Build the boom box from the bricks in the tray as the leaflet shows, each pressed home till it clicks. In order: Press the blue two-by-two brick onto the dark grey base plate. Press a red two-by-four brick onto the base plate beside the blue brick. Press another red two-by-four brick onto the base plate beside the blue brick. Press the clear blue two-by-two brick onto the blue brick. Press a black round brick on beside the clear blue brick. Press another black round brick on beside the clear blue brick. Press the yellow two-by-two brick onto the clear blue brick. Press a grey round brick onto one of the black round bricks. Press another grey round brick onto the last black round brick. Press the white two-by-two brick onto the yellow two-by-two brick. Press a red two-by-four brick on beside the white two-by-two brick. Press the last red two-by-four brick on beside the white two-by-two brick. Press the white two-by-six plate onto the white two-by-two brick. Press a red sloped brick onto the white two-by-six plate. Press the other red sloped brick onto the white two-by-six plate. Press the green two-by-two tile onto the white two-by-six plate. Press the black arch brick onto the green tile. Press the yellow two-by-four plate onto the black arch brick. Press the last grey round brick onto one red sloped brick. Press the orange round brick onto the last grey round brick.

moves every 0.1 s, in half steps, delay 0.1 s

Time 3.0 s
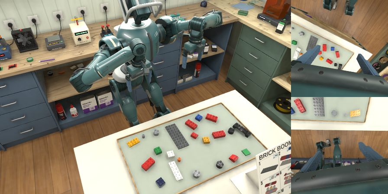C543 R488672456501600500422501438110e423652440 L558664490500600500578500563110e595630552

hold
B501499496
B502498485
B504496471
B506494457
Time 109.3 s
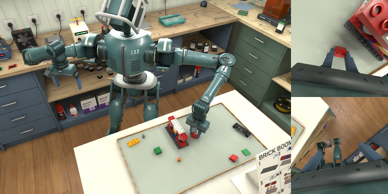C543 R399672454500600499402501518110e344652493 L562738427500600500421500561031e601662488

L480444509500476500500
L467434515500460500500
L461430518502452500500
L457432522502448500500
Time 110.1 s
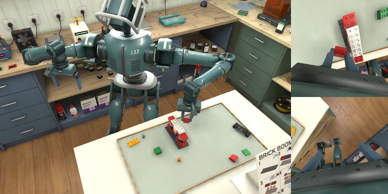C543 R399672454500600499402500518110e344652493 L545712435500600500400500505031e601659485

L433496531502450500500
L439518528502454500500e484482457
L461532518500462502500
L486532507500472502500
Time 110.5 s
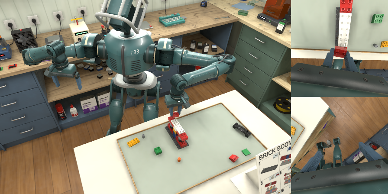C543 R399672454500600500402501518110e344652493 L532712442501600500405501470031e598656476

L498522502
L500508500500496500500
L500500500
hold
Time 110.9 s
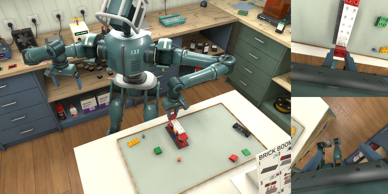C543 R399672454500600499402501518110e344652493 L531716442500600500408500460031e597657476

hold
hold
L500502498498500500500
hold
L500504498
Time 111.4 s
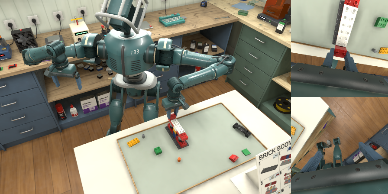C543 R399672454500600499402501518110e344652493 L531716442500600499408500460031e597657476

L500504498
L500504498
hold
hold
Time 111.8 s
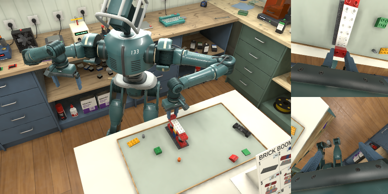C543 R399672454500600499402501518110e344652493 L531717442500600500408500460031e597657476

L500504500
L500516500
L500524500
L500522500
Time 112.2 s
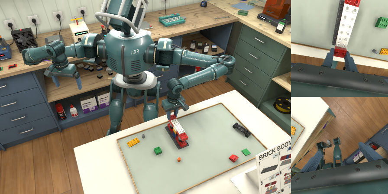C543 R399672454501600499402501518110e344652493 L531719442500600499408500460031e597657476

hold
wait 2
L502510500
L502502500500500500515
L500500500500500500512
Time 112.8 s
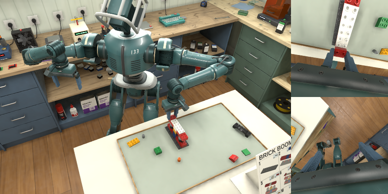C543 R399673454500600499402501518110e344652493 L531718442500600499408500460031e597657476

hold
hold
L500496500
L500480500
